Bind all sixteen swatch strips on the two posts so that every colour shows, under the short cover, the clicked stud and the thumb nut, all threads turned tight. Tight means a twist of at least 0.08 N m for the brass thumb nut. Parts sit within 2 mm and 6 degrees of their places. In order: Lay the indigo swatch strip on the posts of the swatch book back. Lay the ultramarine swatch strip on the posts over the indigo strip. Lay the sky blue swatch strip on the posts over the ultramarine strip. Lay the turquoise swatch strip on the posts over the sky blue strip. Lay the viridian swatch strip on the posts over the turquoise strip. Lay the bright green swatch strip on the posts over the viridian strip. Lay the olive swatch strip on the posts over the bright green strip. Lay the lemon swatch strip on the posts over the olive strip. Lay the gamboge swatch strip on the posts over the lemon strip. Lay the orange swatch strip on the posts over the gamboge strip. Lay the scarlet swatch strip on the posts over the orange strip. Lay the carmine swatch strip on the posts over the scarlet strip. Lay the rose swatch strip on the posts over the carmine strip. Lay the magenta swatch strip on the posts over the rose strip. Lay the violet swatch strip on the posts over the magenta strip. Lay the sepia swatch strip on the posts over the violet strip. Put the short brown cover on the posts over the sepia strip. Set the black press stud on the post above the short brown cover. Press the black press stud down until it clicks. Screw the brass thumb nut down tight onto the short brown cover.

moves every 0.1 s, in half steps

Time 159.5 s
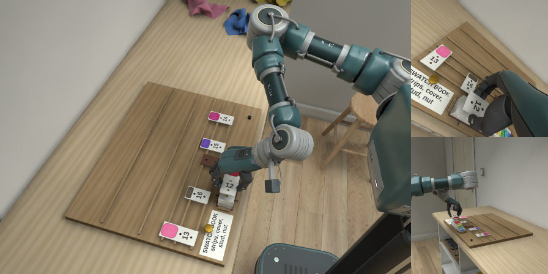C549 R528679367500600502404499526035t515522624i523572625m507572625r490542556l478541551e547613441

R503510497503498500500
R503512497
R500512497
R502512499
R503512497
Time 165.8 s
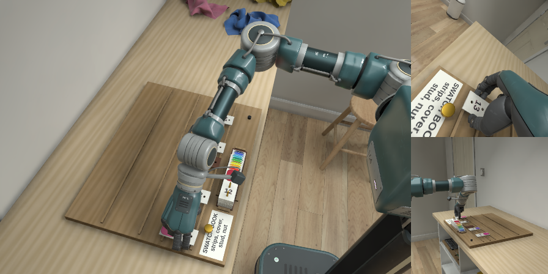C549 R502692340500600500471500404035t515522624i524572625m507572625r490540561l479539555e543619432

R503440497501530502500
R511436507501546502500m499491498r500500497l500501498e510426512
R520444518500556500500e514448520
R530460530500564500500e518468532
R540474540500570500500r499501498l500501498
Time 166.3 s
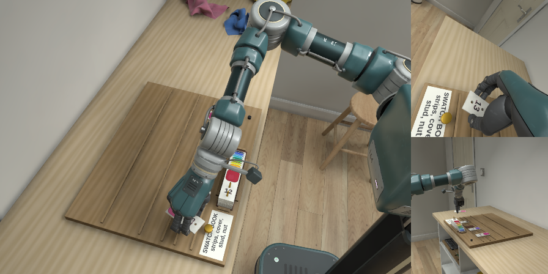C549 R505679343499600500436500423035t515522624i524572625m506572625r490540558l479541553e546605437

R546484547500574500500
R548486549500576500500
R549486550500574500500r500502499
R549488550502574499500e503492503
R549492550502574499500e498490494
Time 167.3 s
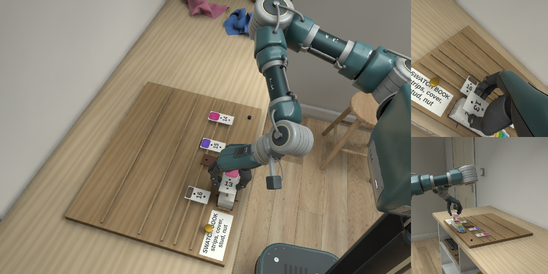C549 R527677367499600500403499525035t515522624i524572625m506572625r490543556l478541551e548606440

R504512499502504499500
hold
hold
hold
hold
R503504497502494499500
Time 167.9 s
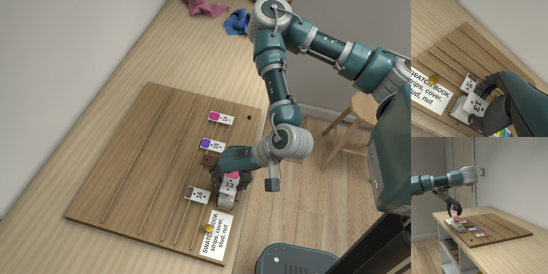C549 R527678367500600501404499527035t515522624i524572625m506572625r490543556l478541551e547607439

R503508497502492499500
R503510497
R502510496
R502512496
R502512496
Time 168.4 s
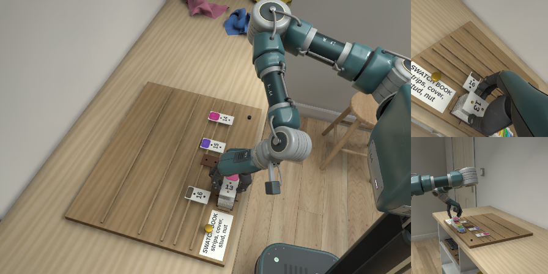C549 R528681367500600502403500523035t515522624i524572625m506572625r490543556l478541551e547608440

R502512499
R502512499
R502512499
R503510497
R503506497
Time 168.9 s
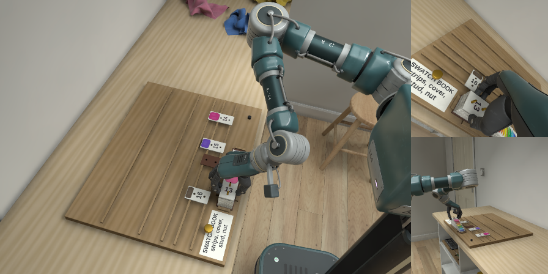C549 R528684367500600501403500524035t515522624i524572625m506572625r490543556l478541551e547611439

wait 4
R500500497t500509499i500496500m500495499
R500502497t500499500i500499500m500499500
Ri500501500m500501500
R502502499t500499500i500502500m500502500
Rt500499500i500503500m500503500
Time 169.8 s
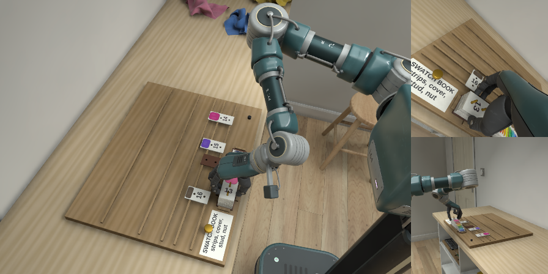C549 R528685367500600501403500523039t515519624i524573625m506573626r490543556l478541551e546611439

R502498499
R500488497501498502500i500501500
R502476499501496502500m500501500r500499504l500500502
R501460504500484500500l500499503e519464526
R501448517500470500500t500499500r500498507l501498506
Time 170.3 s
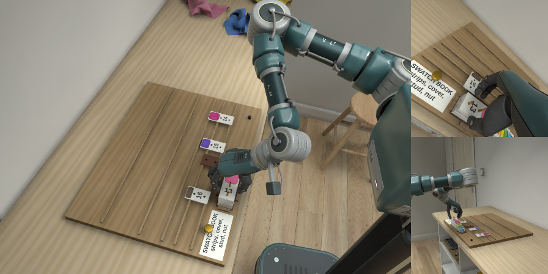C549 R527680368500600502402499519042t515519624i524575625m506576626r490542559l478541553e548608441

R502458553499456498500
R504480587499446498500r500501503l500500503
R505500610500440500500r500500502l500500502e644502648
R506512614500440500500r500500502l500500502e657508625
R505516610500442500500r500499502e655512598
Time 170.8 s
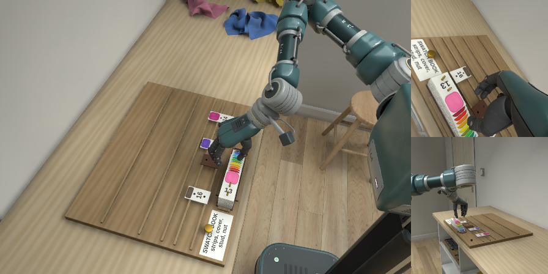C549 R528676390500600502404500473043t515518624i524575625m506576626r490541564l478540558e577604471

R502518604500444500500e642508572
R502514594498448501500e615502546
R502514584498454501500e589504530
R501512577500458500500e570520523
R501514577501458502500e558536517
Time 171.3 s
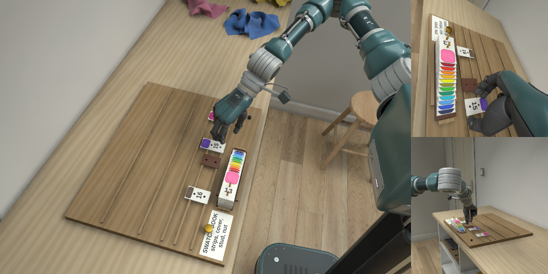C549 R529680414499600501423500436043t515518624i524575625m506576626r490540566l478540559e604606482

R502514578500456500500e551542515
R503514583500454500500e536538509
R504514587500448500500
R503518586500444500500
R502526566500450500500
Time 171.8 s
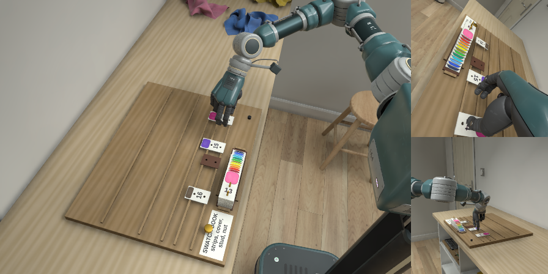C549 R529684433499600500452500412043t515518624i524575625m506576626r490540566l478540559e611614484

R502530540500460500500
R501526517501478502500
R503516503501490502500
R503506497
hold
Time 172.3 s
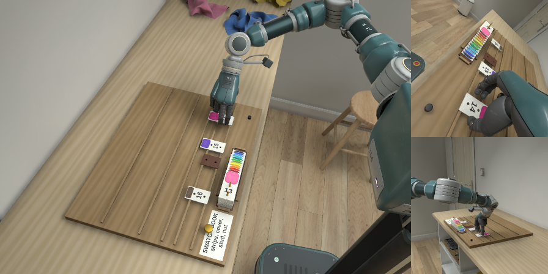C549 R529690441499600500474499403043t515518624i524575625m506576626r490540566l478540559e608616484

hold
R502510499
R503518497502500499500
R503520497
R500516497
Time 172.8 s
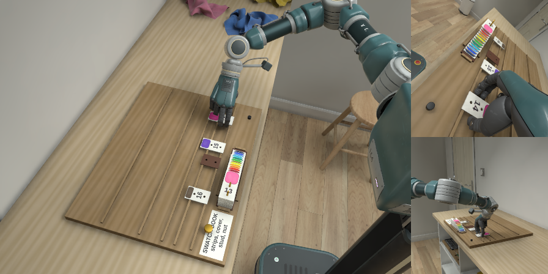C549 R529693441499600500474500403043t515518624i524575625m506576626r490540566l478540559e606616484

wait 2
Rm500501500
hold
Rt500503500i500497500m500497500
Rt500505500i500495500m500495500
hold
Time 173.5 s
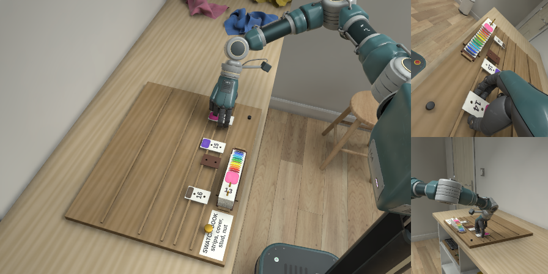C549 R529693441499600500474500403038t515520624i524573626m506573625r490540566l478540559e606617484

Rt500499500i500495500m500498500
Rt500504499i500498499m500498499
Rt501512498i499495499m500495499r500500498l500500498
Rt501519496i499493498m500493498r500500497
R503500497m500493498l501500497
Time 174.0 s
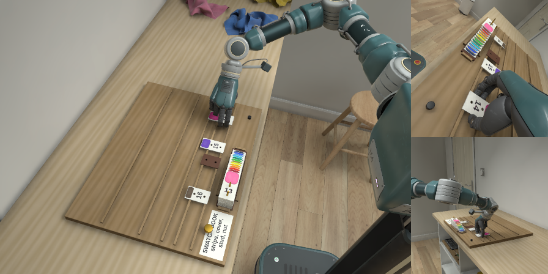C549 R529694441499600500474500403035t515522624i524572625m506572625r490541563l478540557e606617484

R503498497t501517496i499491498m500491497r500500497
R503490497500502500500r500500497l501501498
R502478496500504500500l500501498
R501458489500516500500r500500497l500500498
R501446476500530500500l500500498
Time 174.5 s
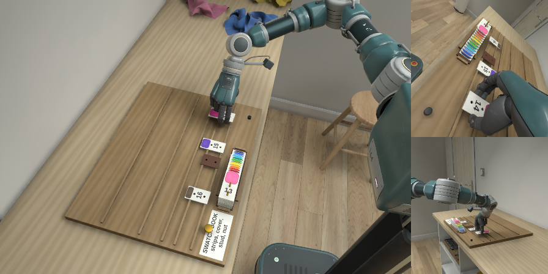C549 R529688440500600500467500406035t515522624i524572625m507572625r490540559l479540554e608616484

R501452445501546502500e528486503
R500466415501554502500t502517496r500501498l500501498e513480500
R500476402500554500500e493484498
R501484406500550500500
R502488413500546500500r499501499l500501499
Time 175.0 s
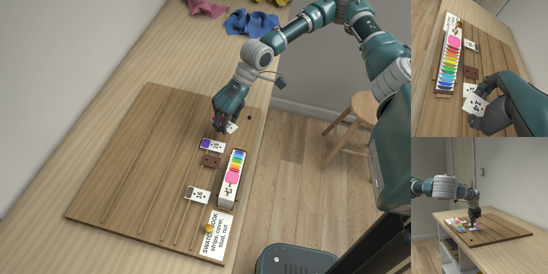C549 R529681420499600501430500429035t515522624i524572625m507572625r490541557l478541552e610612484

R502490413498546501500e457500491
R500488415498546501500e447506489
R500488412500548500500r500501499
R498486406500552500500
R497486399498556501500
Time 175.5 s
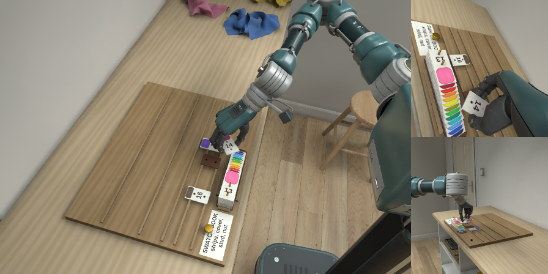C549 R529679401500600501409500459035t515522624i524572625m507572625r490542556l478542551e592611480

R498486393498560501500
R498484390498562501500e347494395
R498484390500562500500e351490374
R498492403500558500500
R502504423502550499500
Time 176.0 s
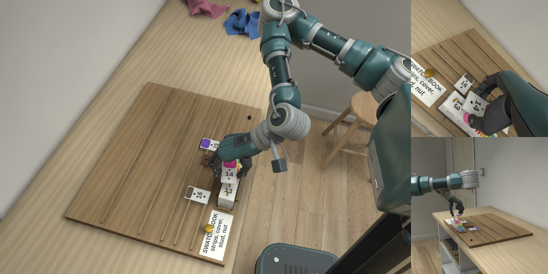C549 R527676372500600500401500514035t515522624i524572625m507572625r490543556l478542551e555611453

R502512449501536502500
R503514475501520502500
R501512492
hold
hold
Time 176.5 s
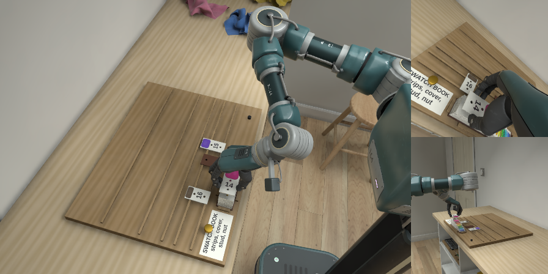C549 R527678368499600501404499527035t515522624i524572625m507572625r490543556l478542551e548614442

hold
R503502497
R503504497
R504508499499498498500
R503510497
R503512497500500500500
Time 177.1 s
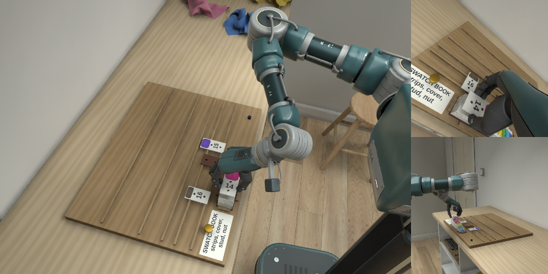C549 R528680368500600500403500526035t515522624i524572625m507572625r490543556l478542551e548615442

R503512497
R502512499
R502512499
R502512499
R503508497
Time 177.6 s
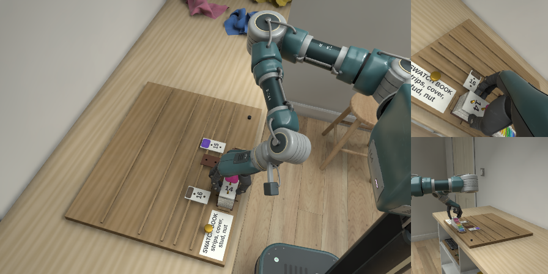C549 R528683368500600500403500526035t515522624i524572625m507572625r490543556l478542551e547617442

hold
hold
hold
R500502497t500510498i500495499m499495499
Rt500501500i500499500m500499500
Rt500499500i500501500m500501500
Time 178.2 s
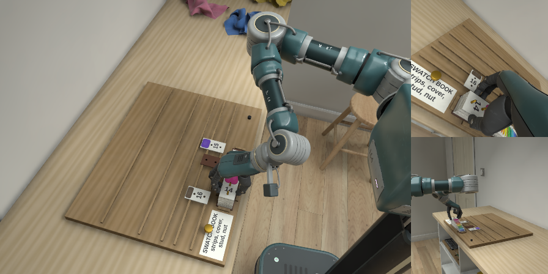C549 R528684368500600500403500526036t515521624i524572625m506572625r490543556l478542551e547618441

R502502499t500499500i500502500m500502500
Rt500499500i500503500m500502500e500496500
R502498499t500499500i500502500
R502488496500498500500i500501500
R502476499500496500500m500501500r500500501
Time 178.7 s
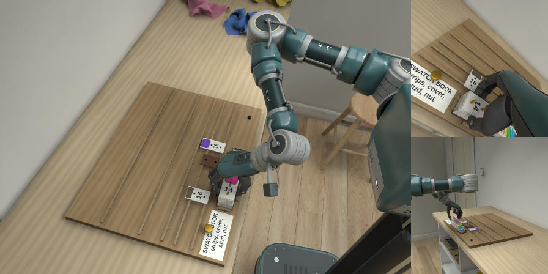C549 R528683368500600500403500526041t515519624i524575625m506574625r490543556l478542551e547617442

R501460507500484500500r500498503l500500503
R498450520500470500500t500499500r500498506l501498505
R496462542500450500500r500499504l501497504e568462592
R492482563500436500500r500500503l501498504
R491502574500428500500r500500502l500500503
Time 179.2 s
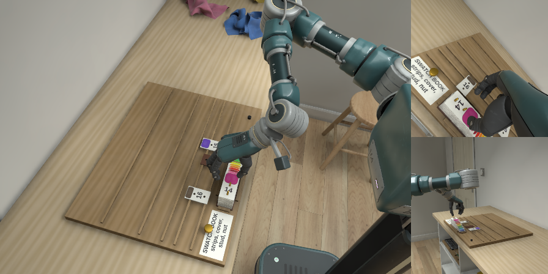C549 R527675376500600501400500493042t515518624i524575625m507575625r490541561l479539556e560609458

R490514576500426500500r500500502l500500503
R490522573500428500500r500500502
R492522569498430501500r500500502e594486555
R491520562498436501500r500500502l500500501e569476534
R490514554498444501500r500500502e550484524
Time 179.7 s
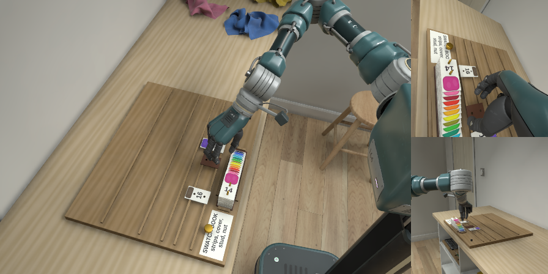C549 R524679394500600501422500437042t515518624i524575625m506575625r490540565l478539559e585607476

R492514550500448500500e534504516
R492516550501448502500e530528517
R493520552501446502500e521548514
R494522549500448500500e513556510
R496530542500452500500e501546504
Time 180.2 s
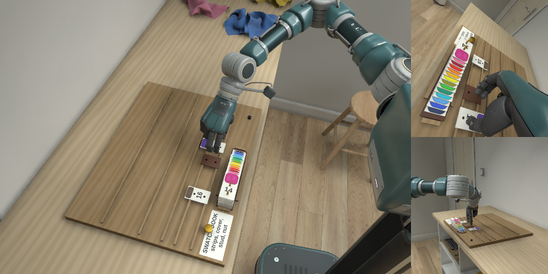C549 R522684408499600500458500409042t515518624i524575625m506575625r490541566l478539560e591615480

R497534528500464500500
R500528513500478500500
R501516502
hold
hold
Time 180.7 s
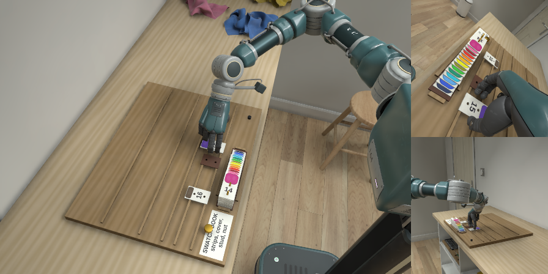C549 R521690412500600500474500403042t515518624i524575625m506575625r490541566l478539560e590619479

hold
R503508497
R503518497
R503522497
R502516499
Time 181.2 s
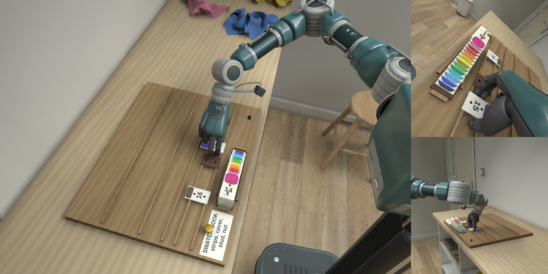C549 R521693412500600500474500403042t515518624i524575625m506575625r490541566l478539560e590620479

hold
hold
Rt500503500i500498500m500497500
Rt500505500i500495500m500495500
hold
Rt499500500i500495500m500495500
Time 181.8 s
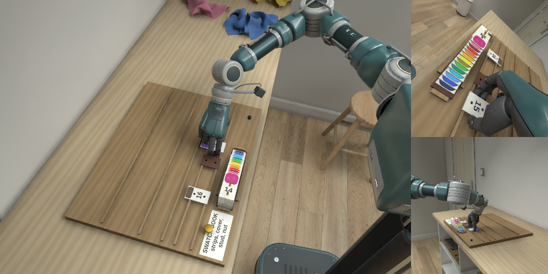C549 R521693412499600500474500403038t515520624i524572625m507572625r490541566l478539560e590621479

Rt500505499i499499499m500498499
Rt501512498i499497499m500496498r500500498l501500498
Rt502519496i499494499m499494498r500500497
Rl501500497
Rt501518496i499492498m500492498r500500497
